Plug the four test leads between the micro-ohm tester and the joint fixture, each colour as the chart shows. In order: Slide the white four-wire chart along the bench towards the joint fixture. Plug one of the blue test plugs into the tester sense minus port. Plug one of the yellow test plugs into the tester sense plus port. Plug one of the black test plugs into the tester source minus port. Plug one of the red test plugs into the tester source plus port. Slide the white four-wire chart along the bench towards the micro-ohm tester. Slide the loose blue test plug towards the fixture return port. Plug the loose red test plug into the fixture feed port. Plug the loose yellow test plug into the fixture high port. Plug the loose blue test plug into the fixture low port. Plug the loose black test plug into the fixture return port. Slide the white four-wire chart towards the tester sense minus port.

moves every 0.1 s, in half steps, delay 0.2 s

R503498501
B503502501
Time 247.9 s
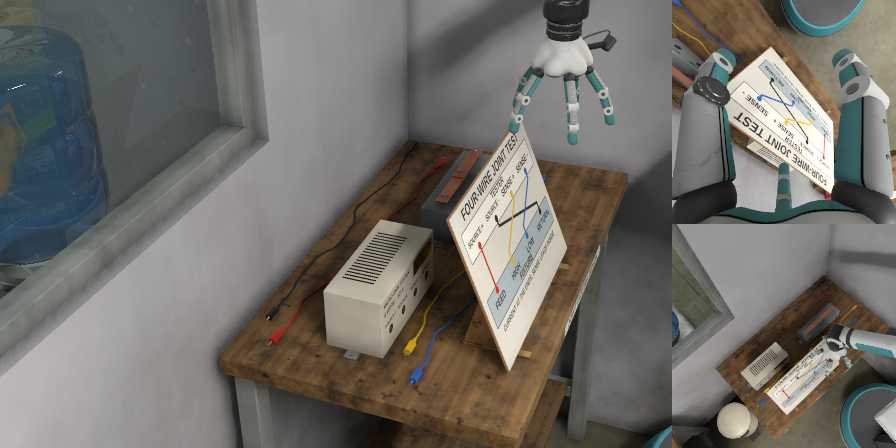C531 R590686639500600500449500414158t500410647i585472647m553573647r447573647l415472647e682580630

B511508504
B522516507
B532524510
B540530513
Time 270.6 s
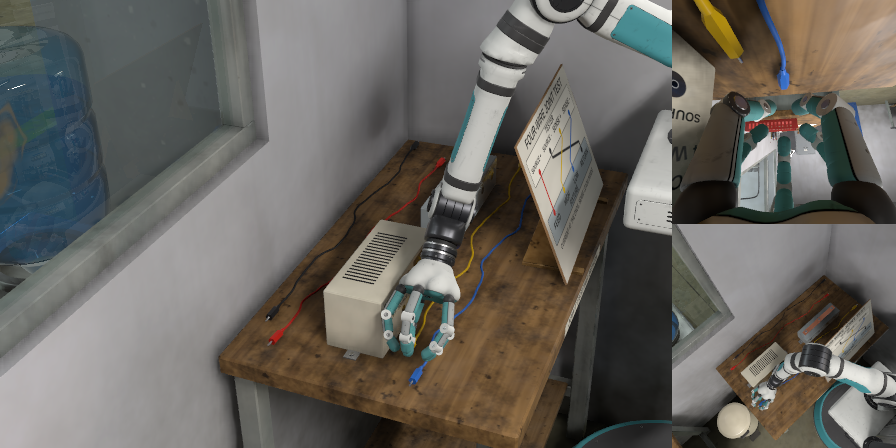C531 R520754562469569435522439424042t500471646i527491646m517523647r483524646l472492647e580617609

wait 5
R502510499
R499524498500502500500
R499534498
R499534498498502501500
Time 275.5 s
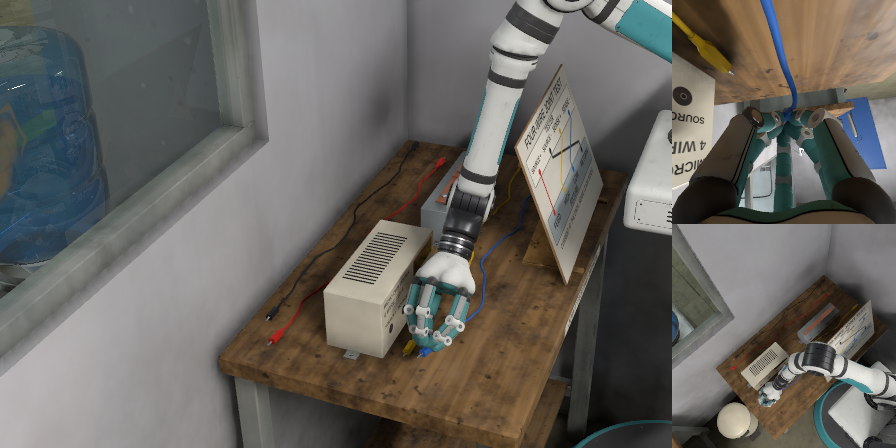C531 R529752566464570438508436423003t500489646i516502647m505506644r494508645l492497645e584611610

R561488536502532493500
R557488542504532494500
R551490547505532496500
R545490549505532496500
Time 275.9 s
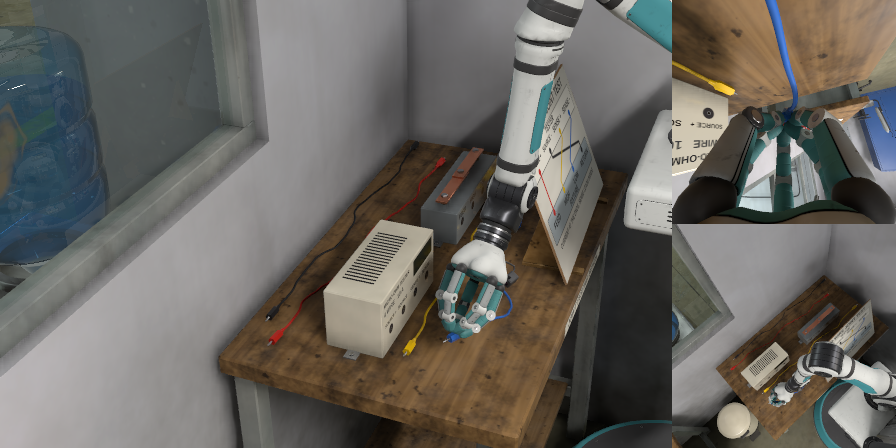C531 R540750572455572447490437423003t500489646i516502647m505506644r494508645l492497645e588606609

R537490552507532497500
R532494554510532498500
R515502554511532500500
R496508551511532502500
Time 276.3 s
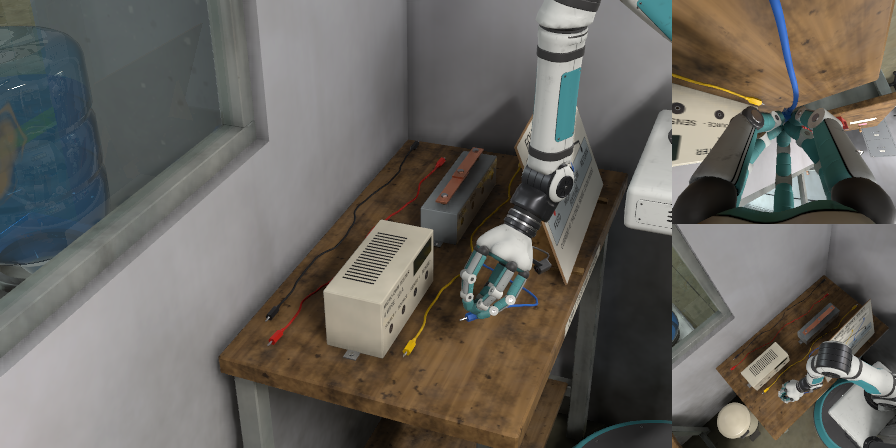C531 R549748584446575462470441425003t500489646i516502647m505506644r494508645l492497645e594600610

R488510552511532502500
R488508552512532504500
R491502553514532503500
R493498554514532503500
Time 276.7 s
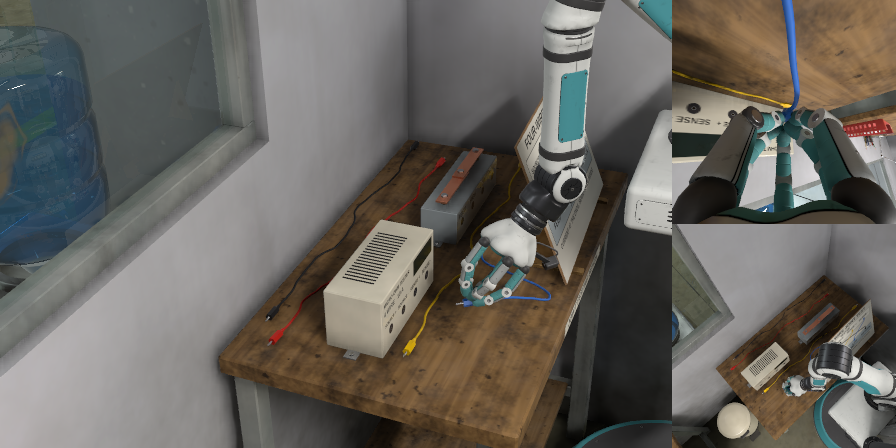C531 R548750596439577482453446430003t500489646i516502647m505506644r494508645l492497645e595600609

R495494553512532504500
R495492553512532504500
R497488553512530504500
R497486548512528504500
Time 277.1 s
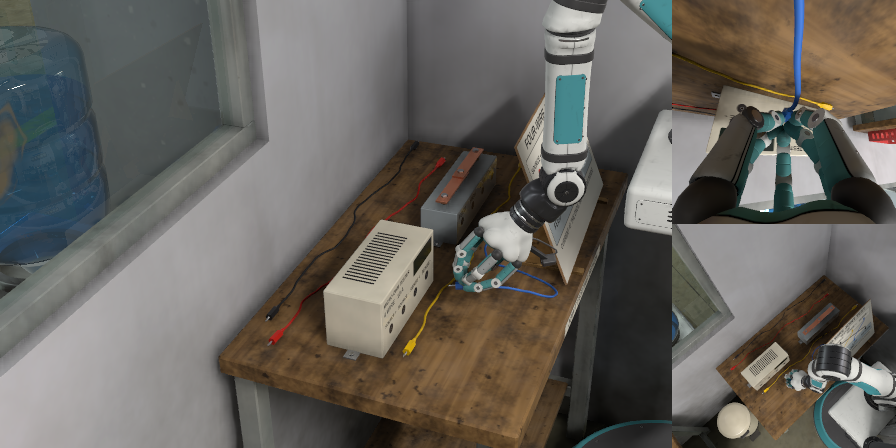C531 R547750608436576504438452438003t500489646i516502647m505506644r494508645l492497645e594600607

R490490540510524503500
R482494531508520503500
R483498524505516502500
R489500515503512503500
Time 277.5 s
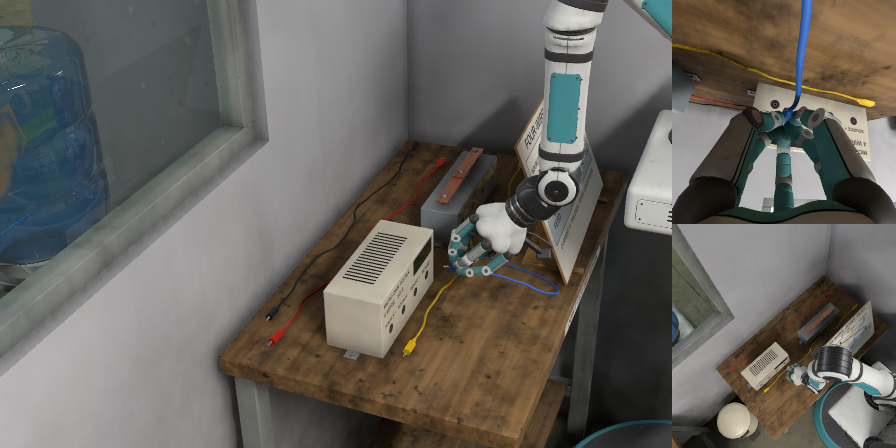C531 R545748619437574523428455448003t500489646i516502647m505506644r494508645l492497645e595600607

R495500509
hold
R501498502500502500500
hold
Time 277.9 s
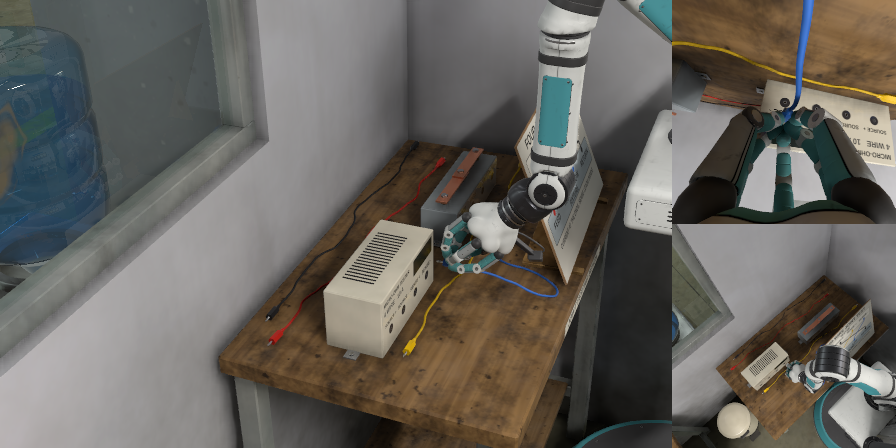C531 R543748622438573529425455452003t500489646i516502647m505506644r494508645l492497645e594601606

hold
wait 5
R500508500
R496520501
R493530503
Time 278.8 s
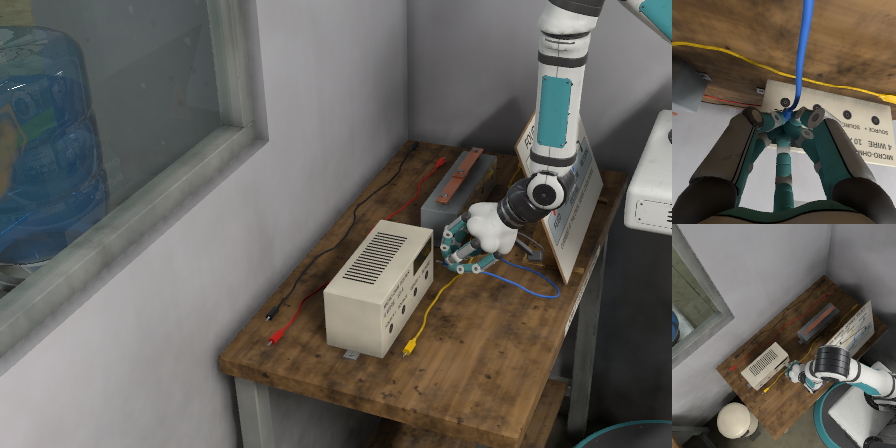C531 R543748622438573529424455453003t500489646i516502647m505506644r494508645l492497645e593602606

R491532506
R493526505498500501500
R495516504
R497506503
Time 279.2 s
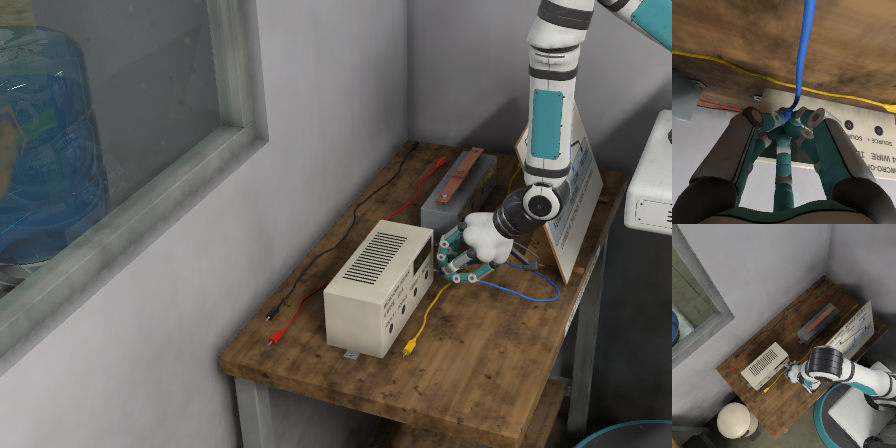C531 R541754622438573529424455453003t500489646i516502647m505506644r494508645l492497645e588607606

hold
hold
hold
hold
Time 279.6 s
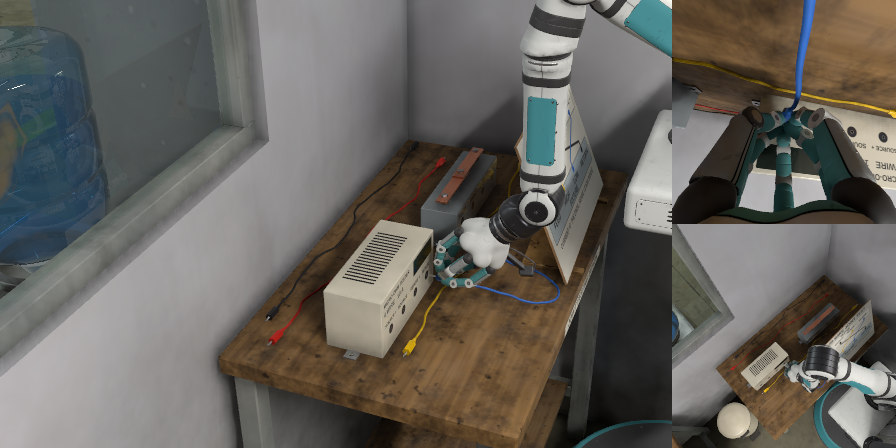C531 R540757623438573529424454453003t500489646i516502647m505506644r494508645l492497645e586609606

R498500501501500502500
R496500501
R497498503
R497496503
R497498503
R497498503
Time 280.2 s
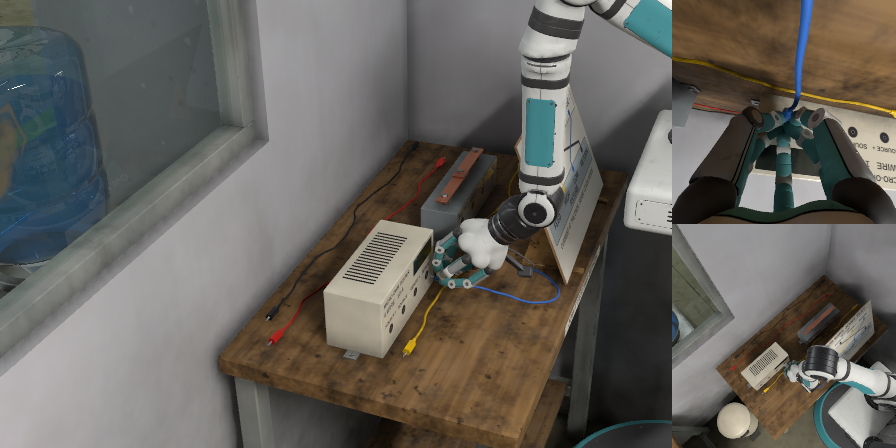C531 R539757623438573529425454453003t500489646i516502647m505506644r494508645l492497645e586610606

R499498503
R499498503
R499498503
R499498503
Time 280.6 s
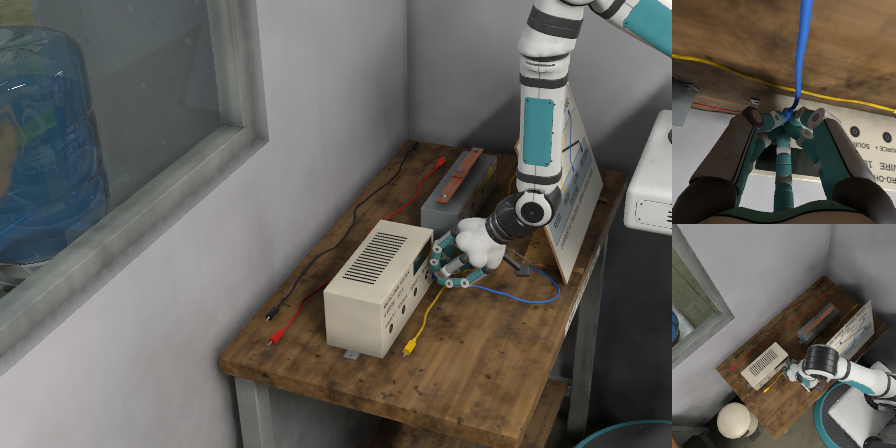C531 R538757623438573529425454453003t500489646i516502647m505506644r494508645l492497645e586610607

hold
hold
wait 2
R503498501501498502500
hold
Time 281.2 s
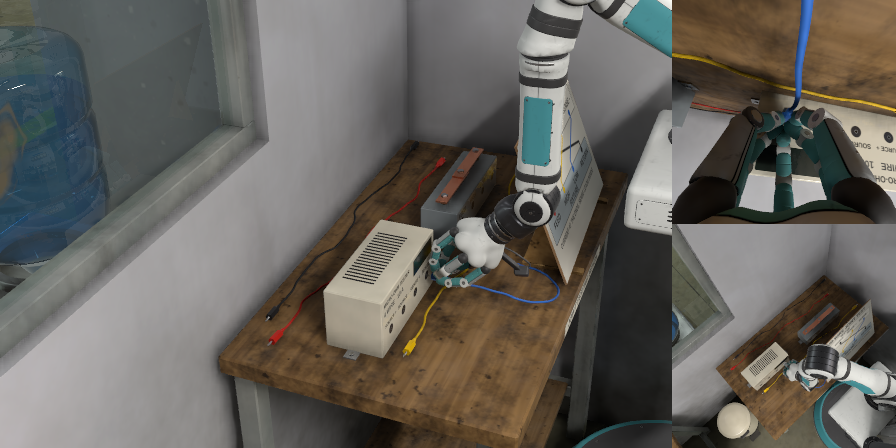C531 R537757624438573529425454453003t500489646i516502647m505506644r494508645l492497645e586610607

hold
R500498500501500502500
R498498501
R497498503
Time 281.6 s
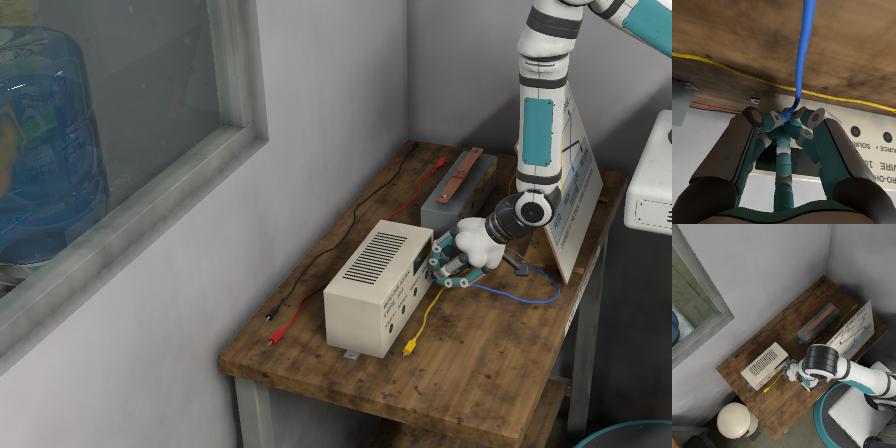C531 R538757624437572529425454452003t500489646i516502647m505506644r494508645l492497645e585610607

R497500503
R495498504
R495498504
R495498504
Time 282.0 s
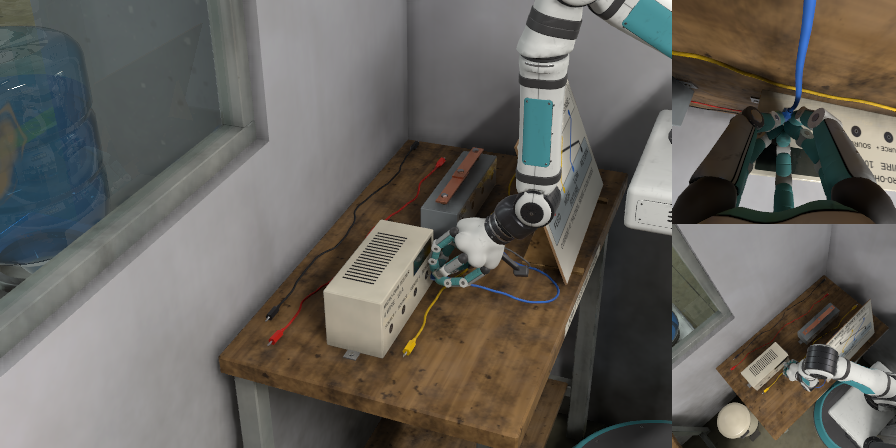C531 R537757624437572529426454452003t500489646i516502647m505506644r494507645l492497645e585610607

hold
hold
hold
Rt500508495i484501491m494493494r506493494l509504493
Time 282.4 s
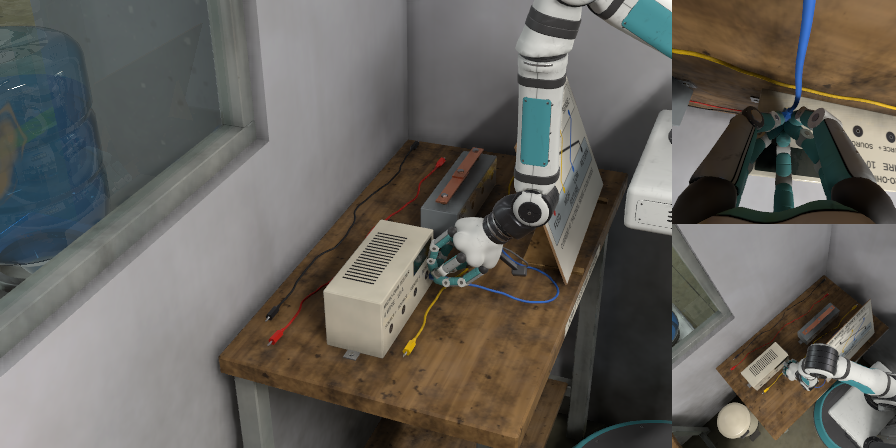C531 R536757624437572529426454452003t500489646i516502647m505506644r494507645l492497645e585610608

R503498501t500500498i493499496m500501499r501500498l500501498
Rt500492500i503495499m507510502r495508501l490498501
R502498499t500489501i507494500m509513503r493511502l487497502
R502496499t500489501i506495500l489497502
R501494502t500494501i505495501r494509503
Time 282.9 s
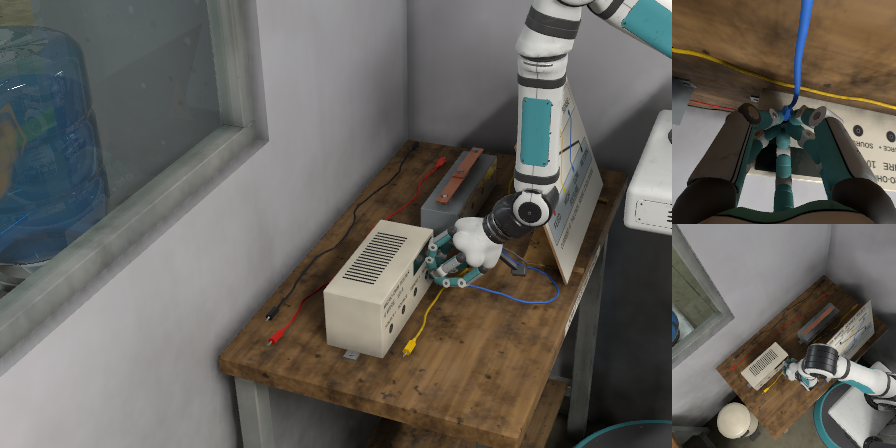C531 R536757624436572529426453452012t500484646i517500646m507510645r492510644l487496645e585610608

R497494503t500498500i502495500r494509503
R496492501498500501500t500501500i501494500r493509504
R503490497495506504500t500501500i500494500r491510505
R510492494490512508500r490511505
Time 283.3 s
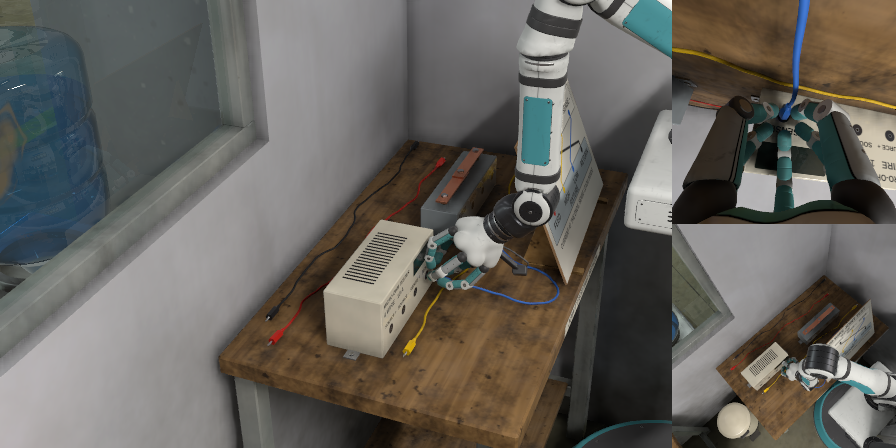C531 R537756624436572529426453452026t500476647i523495646m513519647r491513644l478493647e585610608

R517500493489514511500i499499500r491510504
R520508496489514511500i499502500
R516518498488514509500r499501500
R509524501490512508500t500502500i499502500m498498500r503496499l502500500
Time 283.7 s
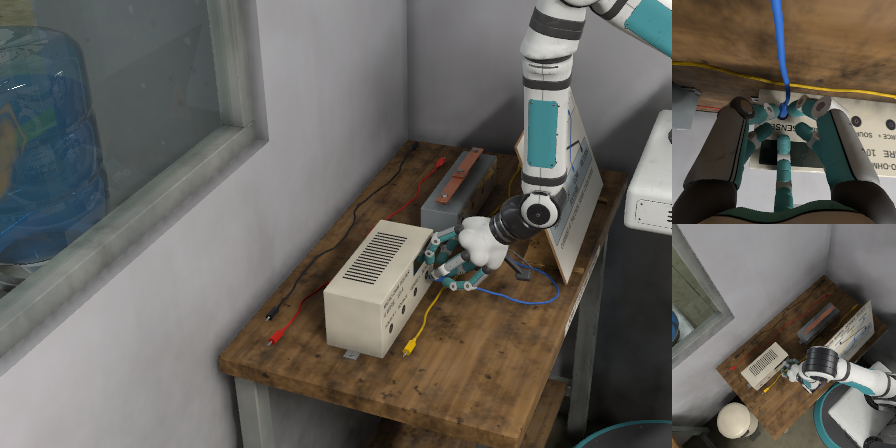C531 R539756623434569530425446461034t500477647i522490647m513519647r483523648l478493647e586610606

R503516503t500505500i496502500m496495499r506492498l505501500
R501506504t500505500i496502500
R503500501t500505500i495502500m497495500r505494499l505502500
R504500500t500505500i495502500m497496500r504495500l505502500
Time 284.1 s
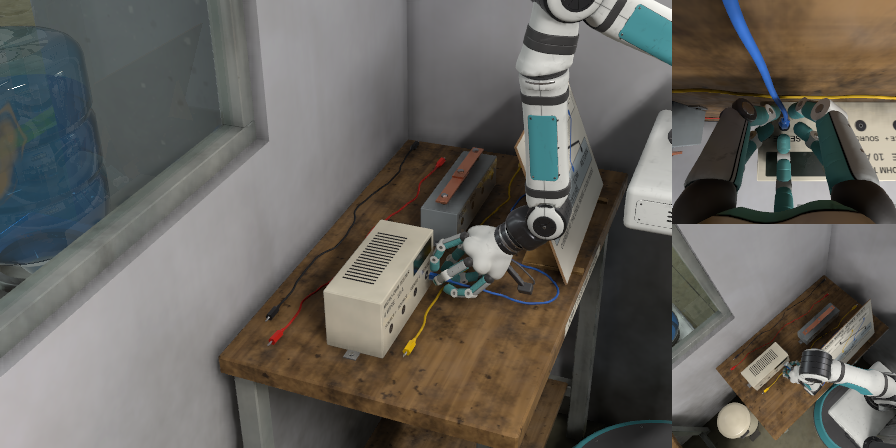C531 R540760623433568530426441469027t500480647i520493647m511516647r485520647l480493647e582615604

R506502500t500505500i495502500m497496500l505502500
Rt500505500i495502500m497495500r504495500l506502500
R504502499t500505500i495502500m497495500r504495500l506502500
R504502499t500501499m500499499r501499499l506502499
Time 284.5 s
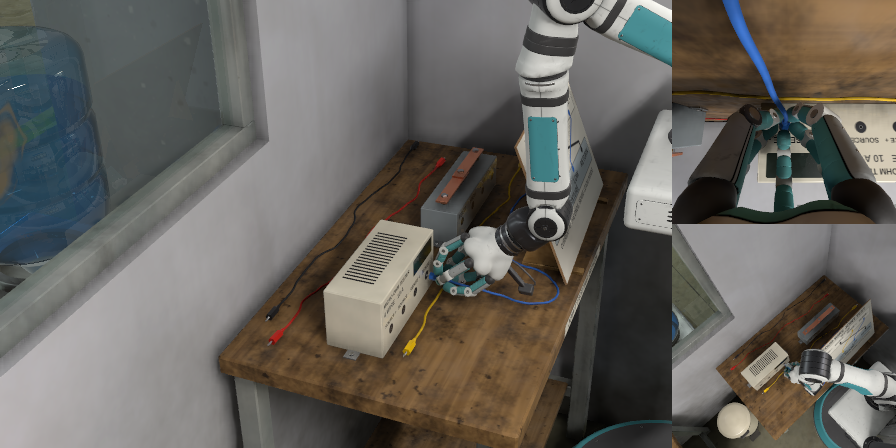C531 R540760622433568530426441469015t500486647i515495647m508512647r489515647l486495647e582616604

R504502500t500507496i491503495m495492495r507492495l509503495
Rt500509495i488504493m493489493r509489493l511504493
R501500502t500510496i488503493m492488493r510488493l512504493
R499498503t500510496i487504493m492488493r510487492l513504493
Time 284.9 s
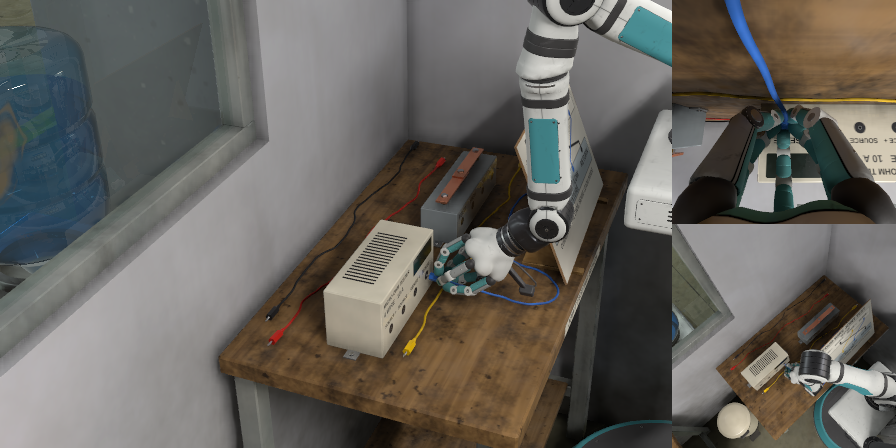C531 R541760622433568530426440469013t500487647i513496648m507511647r489514648l489497648e582616603

R493498505t500511495i486504492m491487492r511486491l514504492
R490498506t500511494i485504491m490486491r511486490l515505491
Rt500512493i483505490m490486490r511485490l516505490
Rt500513492i482506489m489485489r512485489l517506489
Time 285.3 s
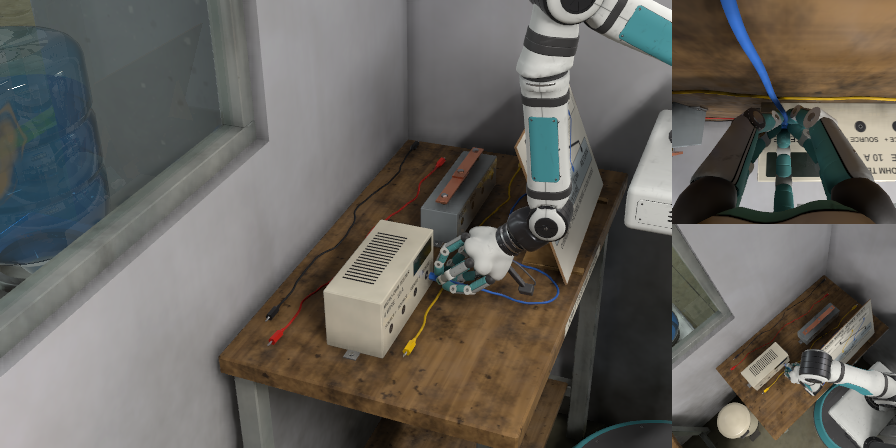C531 R540760623433568530426441469011t500488648i513496647m507509647r490512648l490496647e582616604

Rt500514491i481506488m488484488r512484489l518507488
R493502505t500515491i480506487m487483487r512484488l519507487
Rt500516490i479507486m487483486r513483487l520507486
R488502507t500517490i478507485m486482485r514482486l521508485
R484502508t500518489m485481484r514481485l521508484
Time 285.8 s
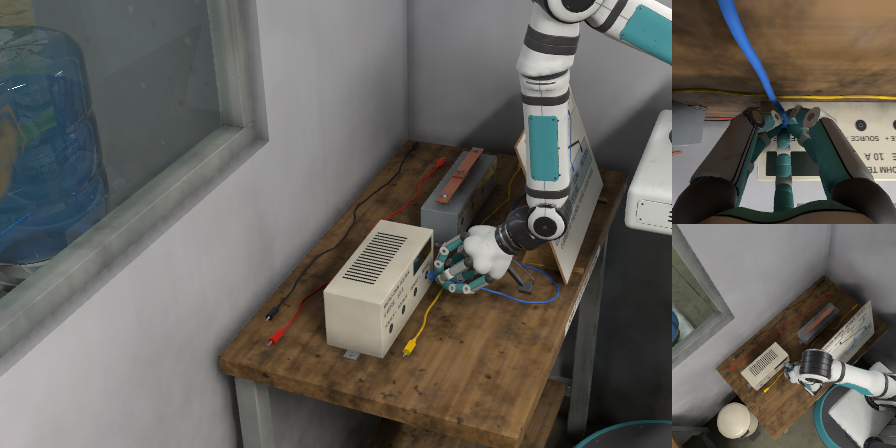C531 R540759623433568530426440469009t500488647i513496647m507509647r491511647l490496647e582615604

R482502509t500519489i476506484m484481484r514481485l522509484
R480504510t500520488i475506483m484480483r515481484l523510483
R478504511t500520487i474507482m483480482r515480483l523510482
R482504509t500521487i473507481m482479481r515480483l524510481
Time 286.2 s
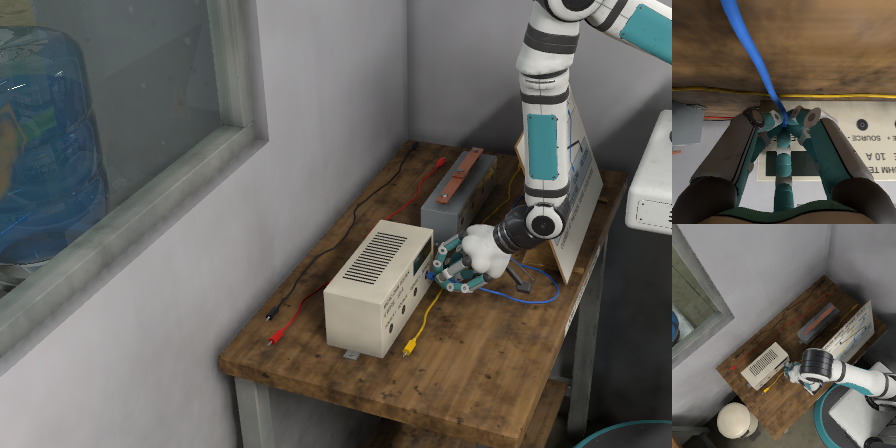C531 R539759623433568530426441469008t500487647i513497647m508507647r492510646l491495646e582615605

R482504509t500522486i472507480m481479480r516479482l525511480
R478504509498502501500t500523485i471508479m481478479r516478481l526511479
R478502509i470508478m480477478r517478480l527511478
R477502511t500524484i469509477m480477477r517477479l528512477
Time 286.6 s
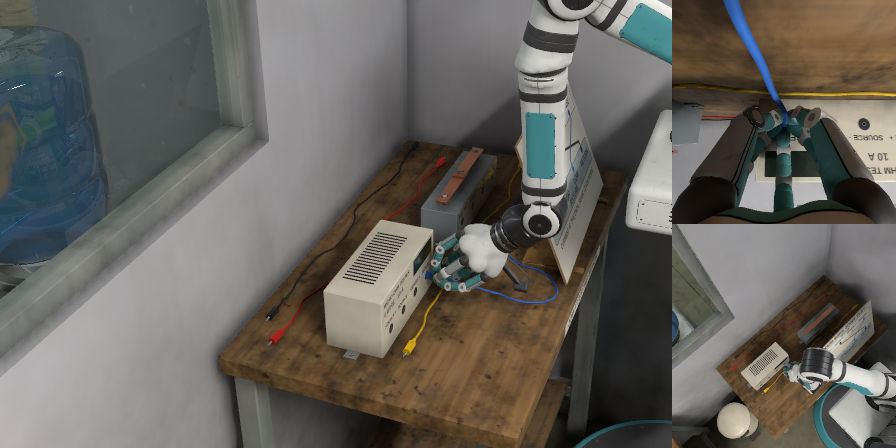C531 R538759623433568530426441469007t500487648i513497647m508507646r493509646l492495646e582615605

R475502514t500525483i468509475m479476476r518477478l528512476
Rt500526482i467509474m478475474r518476477l529513475
R475504514i466510472m477475473r518476476l529514474
R474506515t500527481i465510471m477474472r518475475l529514473
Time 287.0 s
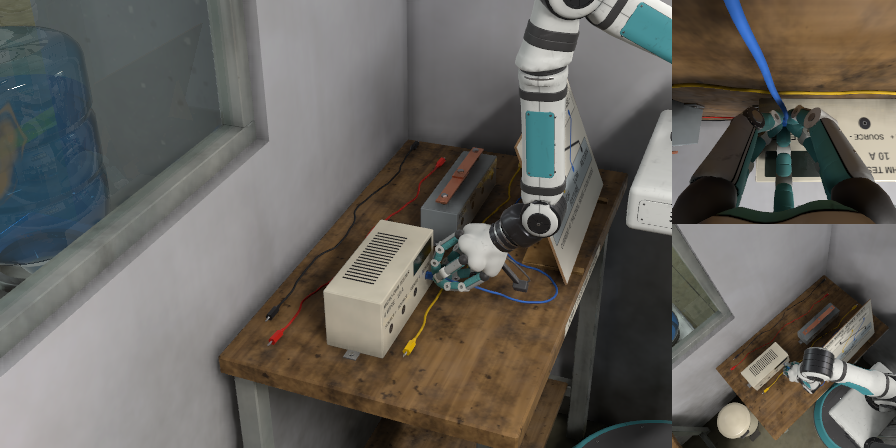C531 R538759624433568530426441469007t500487648i513497647m509506646r494508645l493494646e582615606

Rt500528480i464510470m476474471r519474474l530514472
R475508512
hold
hold
R482502509
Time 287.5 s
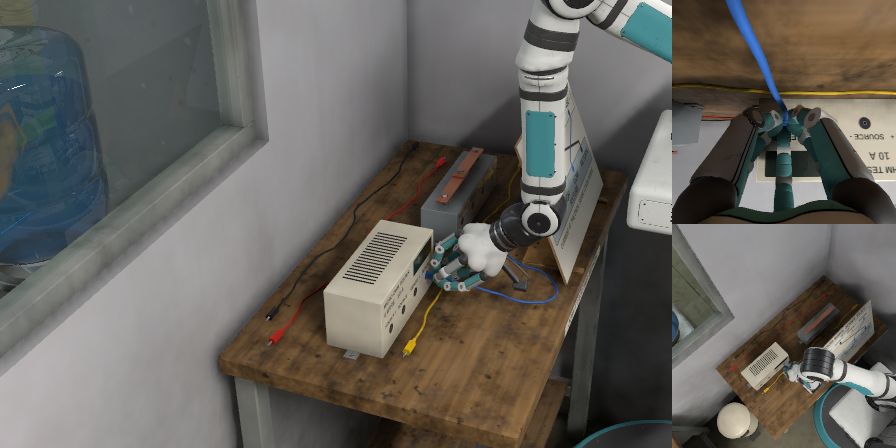C531 R538759624433568530426441469006t500487647i513497647m509506646r494508645l493494645e582615606

R491498504
R498498501
R502500499l530514472
R504502500t500518487i475507480m483482481r512484484l520510482
R506502500t500498497i496499494m498501495r499501497l498502496
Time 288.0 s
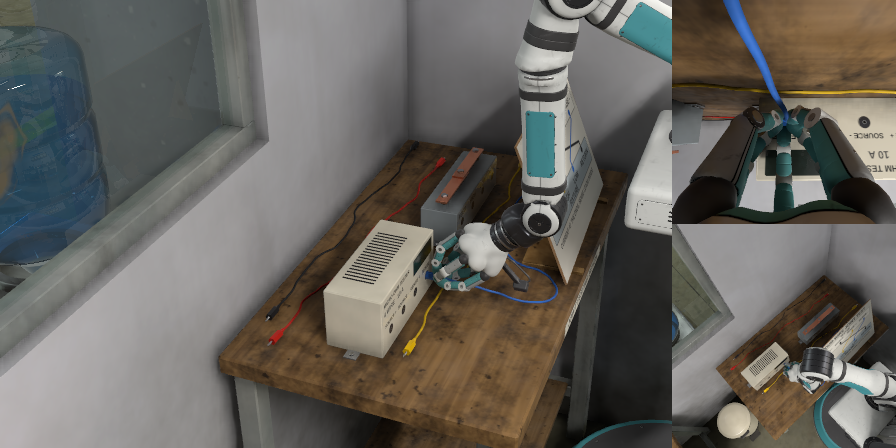C531 R538759623433568530426440470005t500488647i513497647m508506646r494507645l493495646e582614605

R506500500t500486500i512494499m508515500r490514502l482496501
R508498499t500485500i515493501m510517501r489516503l479495502
R508494499t500485501i517493502m511515503l480495503
R504492500t500494500i509497501m505507501r495507501l491498501
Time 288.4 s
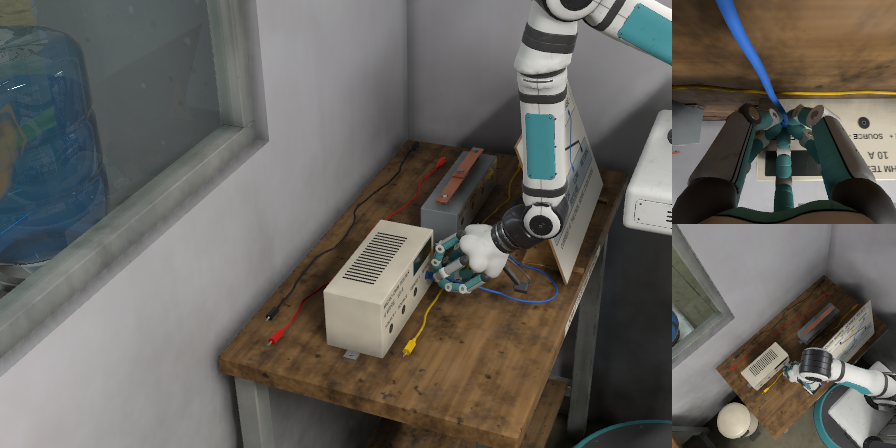C531 R539759623433568530426440470020t500480646i517495645m510513644r490514644l485494644e582615604

R502492499i502499500l498499500
R502492499l501500500
R506486500
R508480499t500502500i499501500m499499500r501499500
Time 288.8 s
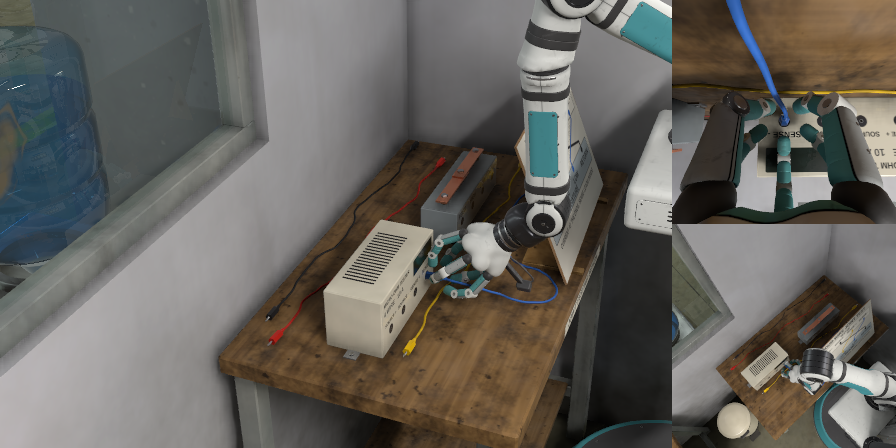C531 R539758622433568530426440470043t500470647i529490646m517524646r483524646l471491646e583613604

R506478500502494499500t500505500i496502500m497496500r503496500l504501500
R506478498504488499500t500505500i496502500
R502480493504482499500t500505500i495501500m497496500r503496500l505502500
R497482488506476498500t500505500i495501500m497496500r503496500l505502500
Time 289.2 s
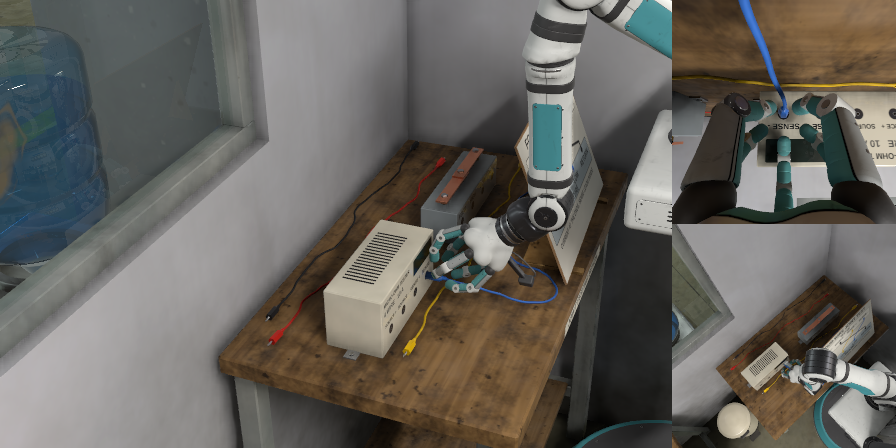C531 R540754622433568529426441468040t500473647i527491647m516523646r483523646l473491647e586610605

R495484481506472498500t500504500i495501500m497496500r503496500l505502500
R492484473507468497500t500503499i497501499m498497499r502497499l503501499
R488488470507466497500t500509496i488504494m493490494r507490494l512504494
R486492469508464499500t500501499i499501499m499499499r501499499l502500499
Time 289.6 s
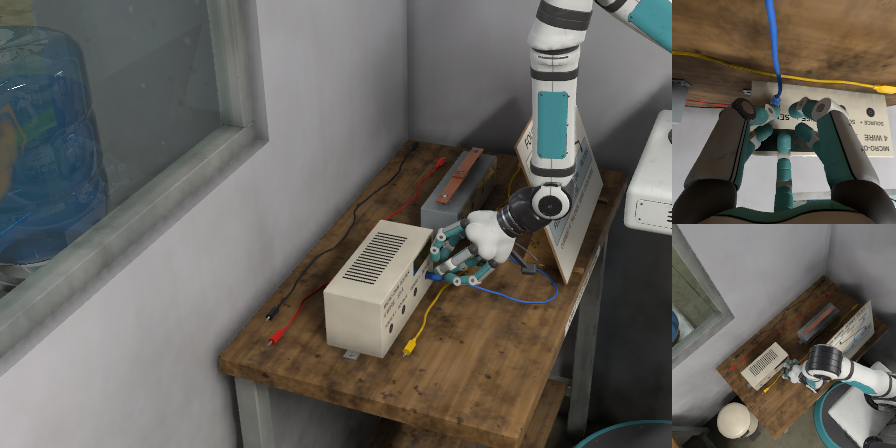C531 R539751619430568520432443454028t500479647i521493647m513518647r487518647l478493647e589606607

R485494467509464501500t500505498i493502497m496494497r504494497l507502497
R484494465509464501500t500506496i491503495m494492495r506492495l509503495
R484496463509466501500t500508496i489504494l510504494
R484496465508466503500t500494503i507498504m504506504r496506504l493498504
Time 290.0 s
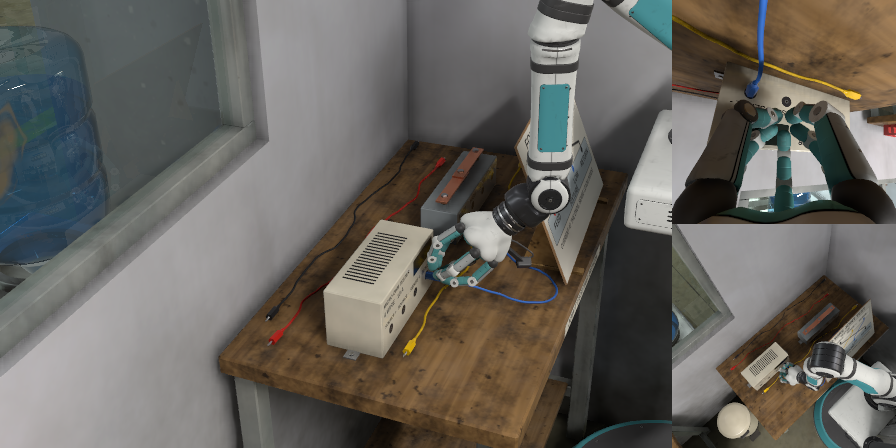C531 R536749612427568506446448434017t500483645i516495644m509513644r491513644l485495644e590605609

R484498465508464503500
R482498466510464503500
R482496464510466505500
R482496464511466506500
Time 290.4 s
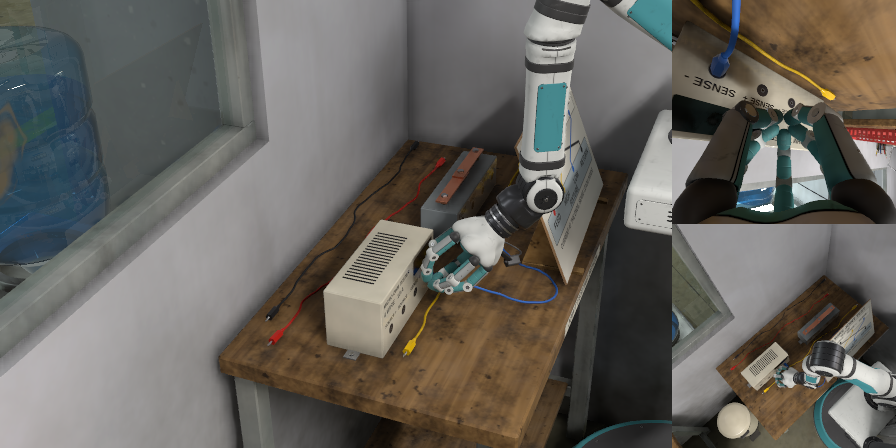C531 R531749603426567491466453418017t500483645i516495645m509513645r491513645l484495645e589605610

R484498465511466506500
R485498467511466506500
R486500469511466506500
R484502470511466506500
